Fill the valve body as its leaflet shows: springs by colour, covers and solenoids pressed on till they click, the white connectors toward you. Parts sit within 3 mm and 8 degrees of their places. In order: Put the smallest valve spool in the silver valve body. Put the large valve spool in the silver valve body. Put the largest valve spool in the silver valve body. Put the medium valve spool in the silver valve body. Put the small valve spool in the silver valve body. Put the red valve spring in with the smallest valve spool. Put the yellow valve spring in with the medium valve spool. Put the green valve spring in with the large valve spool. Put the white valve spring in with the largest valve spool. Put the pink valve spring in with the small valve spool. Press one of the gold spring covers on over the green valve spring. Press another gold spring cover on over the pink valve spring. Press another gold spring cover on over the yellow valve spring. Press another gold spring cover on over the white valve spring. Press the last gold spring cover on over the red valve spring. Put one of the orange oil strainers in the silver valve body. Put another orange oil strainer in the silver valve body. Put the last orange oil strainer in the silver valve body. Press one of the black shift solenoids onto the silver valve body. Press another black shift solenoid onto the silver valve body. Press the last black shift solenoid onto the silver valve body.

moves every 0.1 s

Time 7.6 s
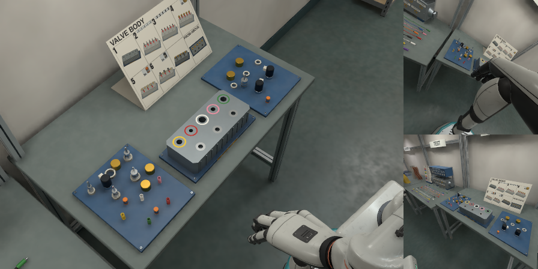C554 R543728329500600500436500577137t521485675i530648677m506649678r482650673l460647646e647658373

R501499501
Ri499500500m500498500
Ri497500500m500473498r500485502l500497502
Ri494500500m501437479r501441491l502469509
Ri493500499m502425446r502417458l509424494
Rm503448440r503433425l510416454
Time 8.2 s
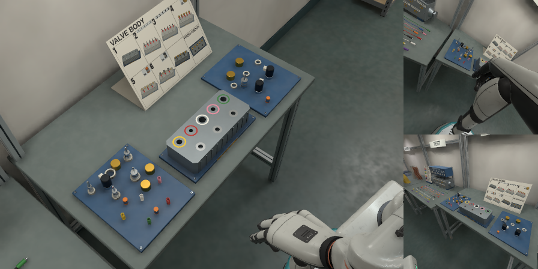C554 R543728329500600500436500577109t521484675i524647677m507582651r483585658l464605654e647658373

Rm502480460r502472437l506449436
Rr501496469l501488453
Rm500499491r501500493l500502480
Rr500500497l501500495
Rr500500498l501500497 B503502500
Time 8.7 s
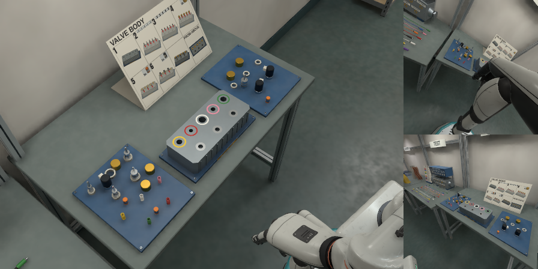C554 R543728329500600500436500577097t521484675i522643678m509562608r486557596l469555587e647658373

Rl501501498 B512508500
B523517500
B533525500
B541531500
B547534500
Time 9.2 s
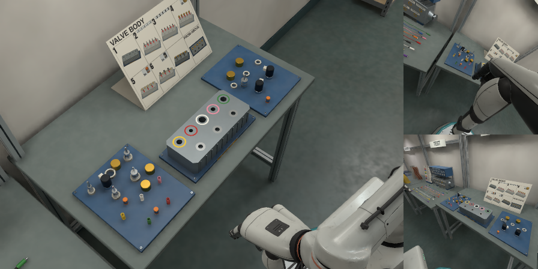C554 R527728332499600500436500577097t521484675i522643678m509562606r486557594l470555585e631658377

B550536500
B548534499
R502499501 B545532499
B538528500
B530522500
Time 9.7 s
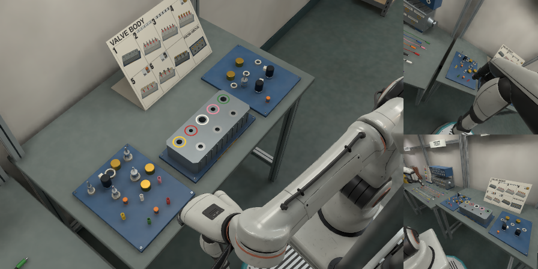C554 R496728341500600500436500577097t521484675i522643678m509562606r486557594l470555585e601658385

B521515500
B509507500
hold
hold
hold
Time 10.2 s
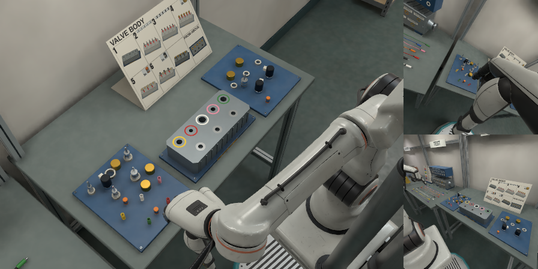C554 R491728342500600500436500577097t521484675i522643678m509562606r486557594l470555585e595658386

hold
hold
hold
hold
R501503501e499504500
R501509501e499510499
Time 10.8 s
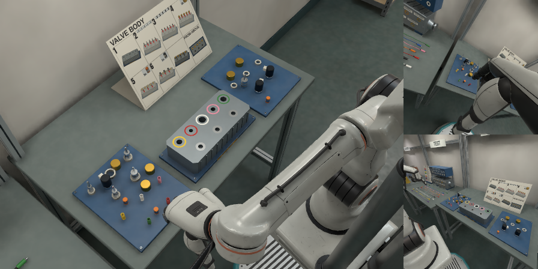C554 R490729342500600500436500577097t521484675i522643678m509562606r486557594l470555585e595658386

R501517501e499517499
R500522501e499520499
R500525501e499521499
R501524501e500521500
R501521501e500521500
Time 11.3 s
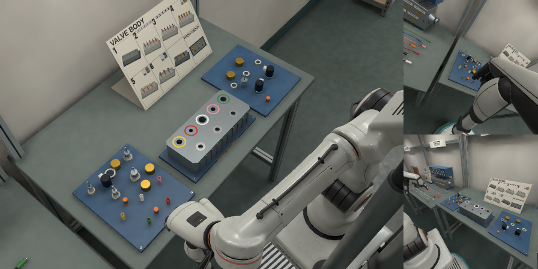C554 R490742342500600500436500577097t521484675i522643678m509562606r486557594l470555585e594669386

R501518501e500521500
R500518501e500520500
R501519501e499521500
R501521501e499521499
R501520501e499521500
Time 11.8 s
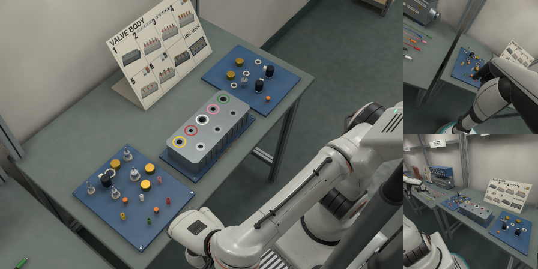C554 R490753342500600500436500577097t521484675i522643678m509562606r486557594l470555585e594680386

R500518501e500521500
R500512501e500520500
hold
R501500501
hold
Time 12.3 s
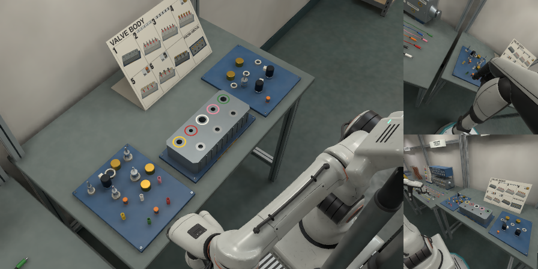C554 R490757342500600500436500577097t521484675i522643678m509562606r486557594l470555585e595687386

hold
hold
R494495506t500503501i500499500
R486492513t500508501i500493500
R476496521500499500500t500511501i500492499
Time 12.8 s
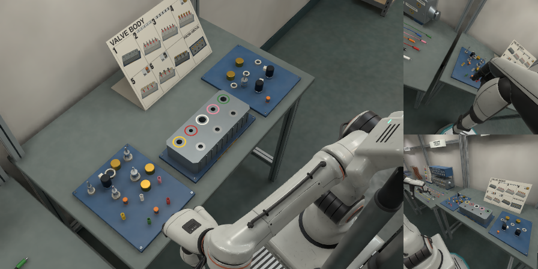C554 R486755345500600500436500577087t522491677i522636679m509562606r486557594l470555585e594687386

R468503528500498500500t500512500i500492499
R463508532500497500500t500512500i500491499
R461510534500497501500t500513500i500488500
R461511535500497502500t500513500i500487500
R460511535500497502500t500512500i500487500
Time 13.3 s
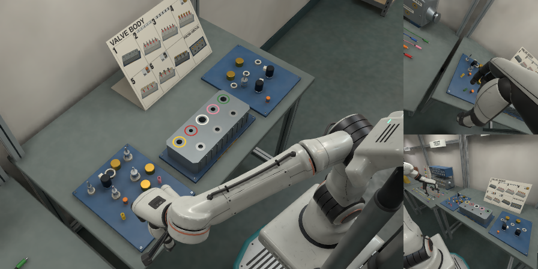C554 R465760363501600500431501573058t522511677i522619678m509562606r486557594l470555585e586689385

R460511534500497502500t500511500i500488500
R460511534500497502500t500510500i500488500
R460511535500497502500t500510500i500488500
R460511535500497502500t500510500i500489500
R461511534500497502500t500510500i500489500
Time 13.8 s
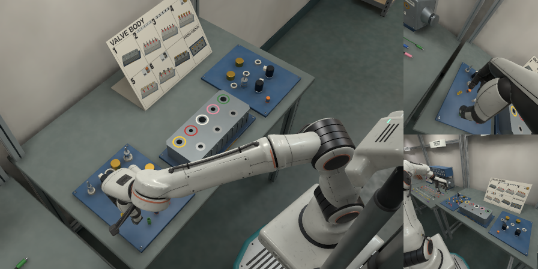C554 R442767381502600499427502568032t522527677i522600678m509561606r486557594l470555585e571692385

R460511534501497502500t500510500i500489500
R460512534501497502500t500510500i499495500
R460512534500497502500t500511500i500495500
R460511534500497502500t500502499i500496499l500500499
R461512534500497502500t501511497i502483496m500500497r500501497l500500497
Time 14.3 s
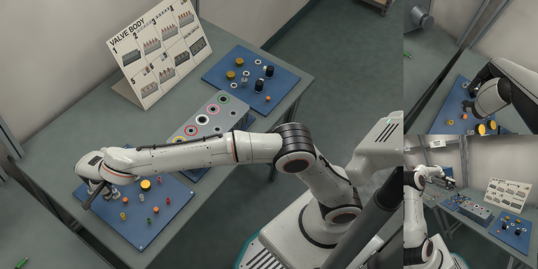C554 R420773399502600500423502564014t522540676i522589678m509561606r486557594l470555585e553701388

R463514531500498502500t499503500i499499500m500501500r500501500l500500499
R467514527500498502500t499501501i499503501r500500501l500500501
R476515520t499496501i499506501
R486515512t501509497i502490497m500500498r500500498l501500499
R494509505t500501500i499502500m500499500r500500501l501500500
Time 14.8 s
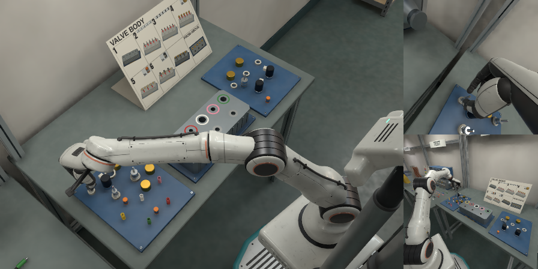C554 R406782410502600499422502562003t522548675i523582676m509562604r486557593l470555584e538713393

R499502501501500502500t500505499i500498499m500499499r500500499l501500499
Rt501509498i501493498m500500495r500500496l501501497
Rt501513497i502489497m500500495
Rt501508498i501493498m500500495r500500496l501501496
Rt499489504i498513504m500500503r500500503l500500503
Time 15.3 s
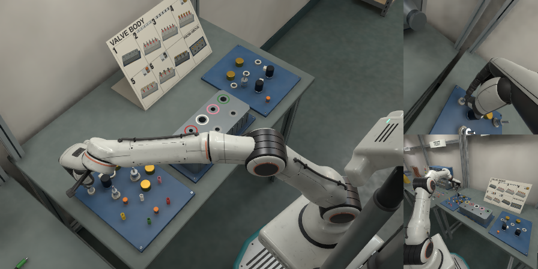C554 R406782410500600500422500562000t523557673i524576674m509562599r486557589l470557580e538713393

R502498500t499487504m500500503r500500503l500500502
Rm500500503r500500503l500500503
R502498500m500500503r500500502l500499502
Rt500499500
hold
hold
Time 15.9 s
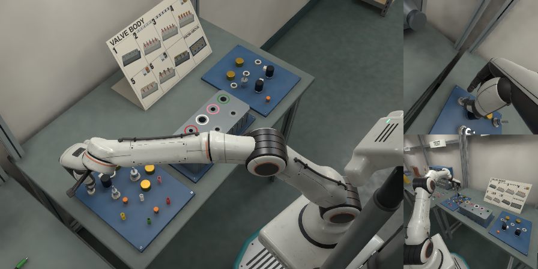C554 R406782410500600500422500562010t522544677i522589678m509562605r486557594l469555585e539713393

R504501504
R506503509500501501500
R504504507
R502504502
R501503500
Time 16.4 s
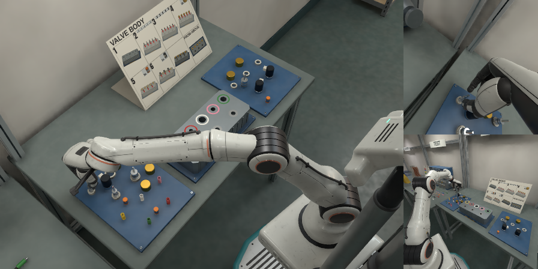C554 R407784413500600500422500563010t522544677i522589678m509562605r486557594l469555585e540712393

R502502500
hold
hold
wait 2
Rt500504500i500497500
Rt500506500i500494500
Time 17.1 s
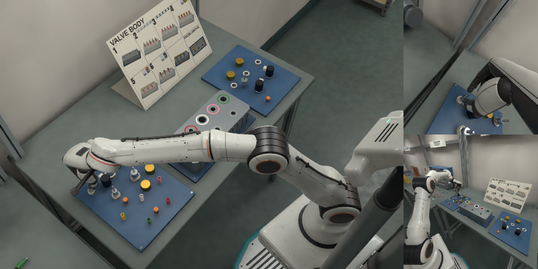C554 R407785413500600500422500563007t522546677i522587678m509562605r486557594l469555585e540712393

hold
Rt500505500i501494500
Rt500505500i501494500
Rt500505500i501494500
Rt499505500i500494500
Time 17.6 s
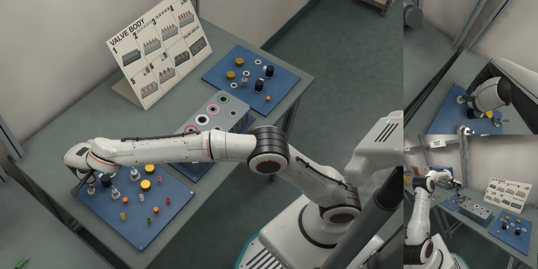C554 R407785413500600500422500563000t522553677i523579679m509562605r486557594l469555585e540712393

Rt499503499i500496499
Rt500507497i501492496m500500497r500500498l501501498
Rt502513495i503487494m500499495r500500496l501501496
Rt502514495i502487495r500500496
Rm500500495r500500496l501501496
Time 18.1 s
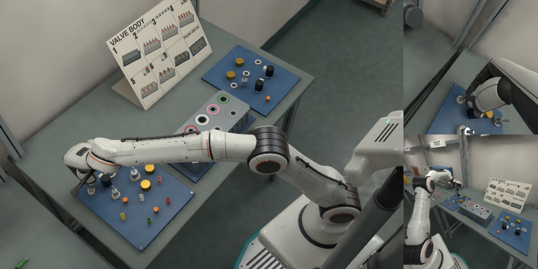C554 R407785413500600500422500563000t521555676i523578678m509561601r486557590l470556581e540712393

Rm500500495r500500496l501501497
Rm500500496r500501496l501501497
R501497500m500500496r500501496l500501497
R501493500m500500496r500501496l500501497
R501488500
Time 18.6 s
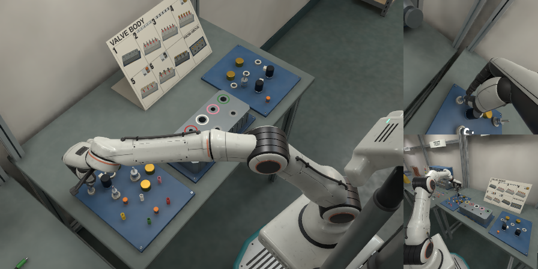C554 R407784413500600500422500563000t521555676i523578678m509562594r486558584l470558576e540712393

R502484500m500501496r499501497l500501497
R502483499
R501483499i502486495m500501497r499502498l500501498
R501485500
R501490500
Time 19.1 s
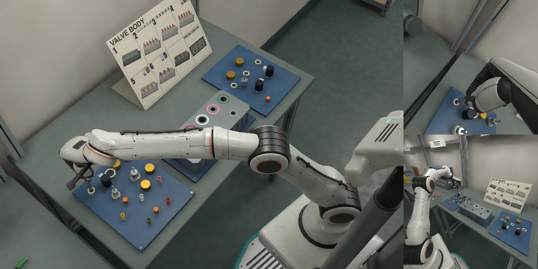C554 R407776413499600500422499563000t521555676i523578678m509563590r486560580l469560573e540711393

Rm500501499r500502499
hold
R502499500
R503496501
R506486503
R511476506
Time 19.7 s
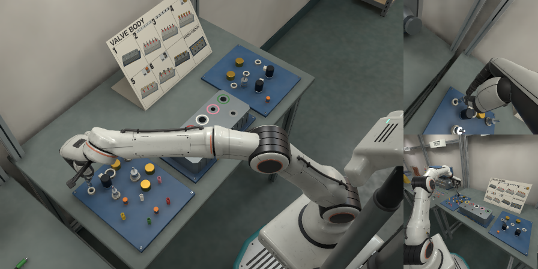C554 R408773413500600500422500563000t521555676i523578678m509564589r486561580l469560572e541710394

R523473513
R536476520
R544484525
R546491527501500500500
R547496527501500500500
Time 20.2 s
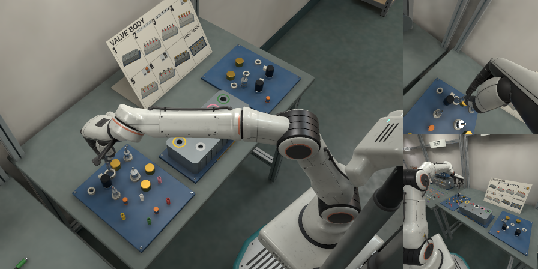C554 R426764425499600501422498563000t521555676i523578678m509564589r486561580l469560572e559697396

R546496526
R548497528
R547497528501500500500
R546497527
R547497527
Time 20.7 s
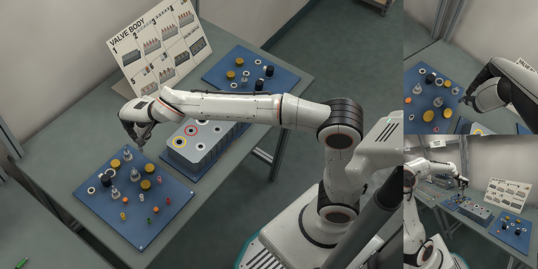C554 R448763438497600502422496562000t521555676i523578678m509564589r486561580l469560572e582689397

R547497528
R547497528501500499500
R547497528
R547498527501501500500
R544500526
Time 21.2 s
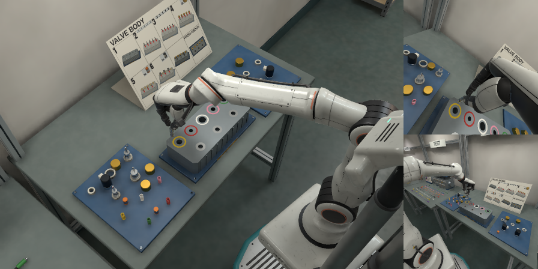C554 R476762455496600503422495562000t521555676i523578678m509564589r486561580l469560572e600687393

R539503524
R529508518
R517511510t503512496
R508507504
hold
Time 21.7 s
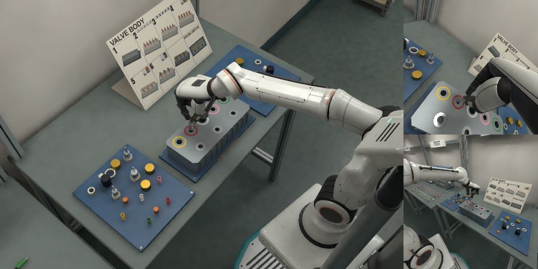C554 R489766463496600503422495563000t522555676i523577678m509564589r486561580l469560572e606687389

hold
R500500500
hold
R500501500501500500500
R501501499
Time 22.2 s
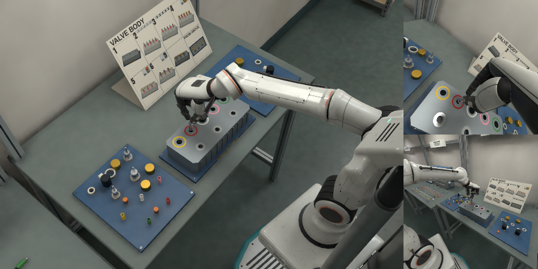C554 R489766463497600504422495563000t522555676i523577678m509564589r486561580l469560572e606687389

R501502499
R501502499
R501504500
R501504500
hold
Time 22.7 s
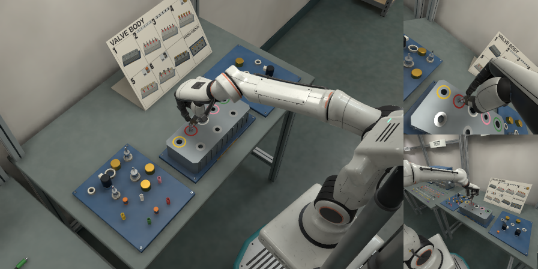C554 R489768463497600504422495563000t522555676i523577678m509564589r486561580l469560572e606687389

hold
hold
R501503500
R501508500
R501514500
R501516500
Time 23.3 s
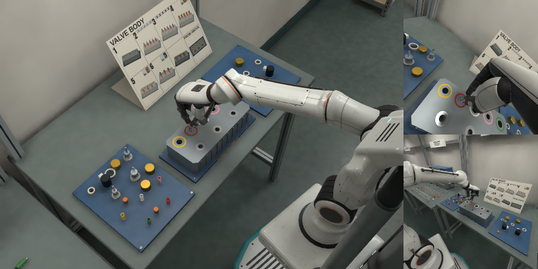C554 R489772463497600504422495563000t522555676i523577678m509564589r486561580l469560572e605687390

R501516500
R501514500
R501510500
R501506500
R501502500
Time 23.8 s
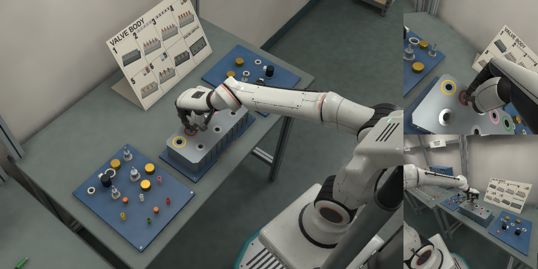C554 R489779463497600504422495563000t522555676i523577678m509564589r486561580l469560572e603687391

hold
hold
Rt502510497i502490497
Rt501503499i501497499
Rt500499500i500501500
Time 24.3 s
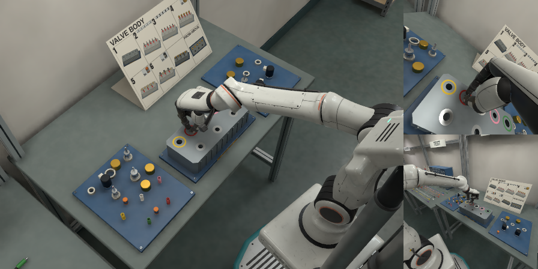C554 R489779463497600504422495563000t522554676i523578678m509564589r486561580l469560572e603687391

Rt500499500
Rt500498500i499502500
Rt500498500i499502500
Rt500495500i499506500m500499502r500499502l500499502
Rt500493500i499508500m500501505r500500505l500500504
